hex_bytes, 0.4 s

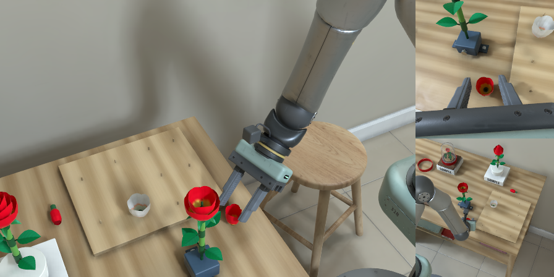R 58 801 640, -51 70 -50, -69 0 72, 46. Base. Camera 849, 1 69 72, 100 -1 0

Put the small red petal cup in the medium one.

7FB7F9800800800800C9D800800800
